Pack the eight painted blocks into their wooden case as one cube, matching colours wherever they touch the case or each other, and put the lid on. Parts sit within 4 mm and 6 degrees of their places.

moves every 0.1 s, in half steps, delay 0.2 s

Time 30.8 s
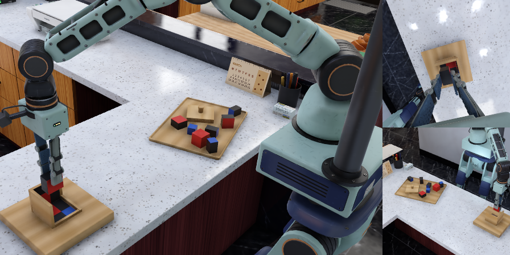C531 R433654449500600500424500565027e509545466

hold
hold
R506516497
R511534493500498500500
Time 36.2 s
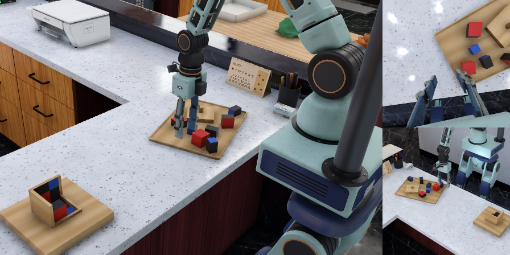C531 R512670536499600499559501581058e541522507

R538504542
R520502522
R505502507
hold
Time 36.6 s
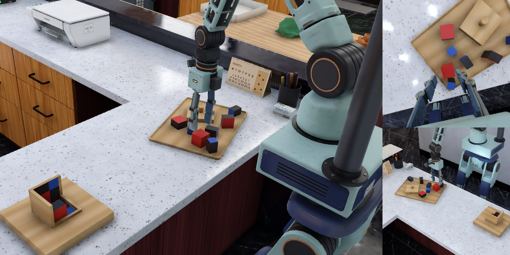C531 R523671548498600499567502574058e548523515

hold
R502516500
R502530502
R500538502
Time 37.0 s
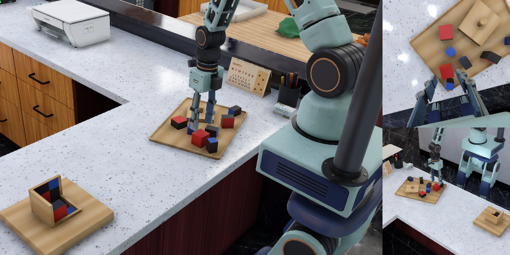C531 R523671548499600499567501574058e548523516

R500536500
R500528500
R500518500
R500510500
